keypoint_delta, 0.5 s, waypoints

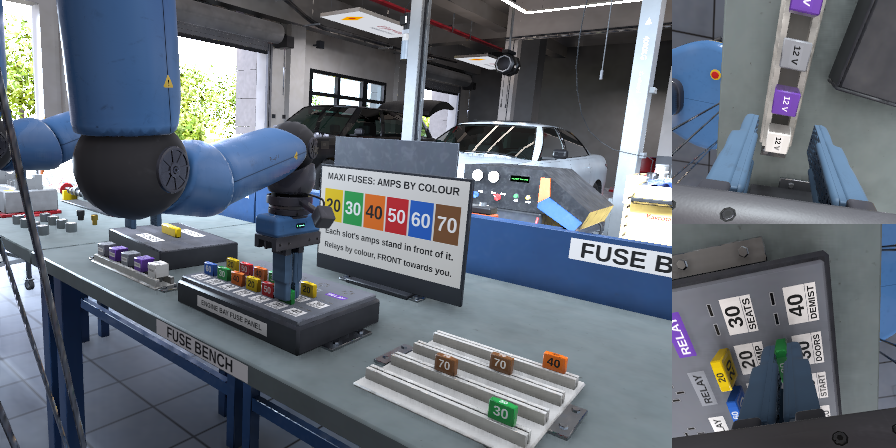R -65 245 757, 0 100 0, -65 0 -76, 8. L -382 193 1004, 0 100 0, 65 0 76, 44. Base. Camera 1176, 1 18 98, 100 -5 0

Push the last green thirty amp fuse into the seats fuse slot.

R500497500510500512489501488 L499499499 B500500500
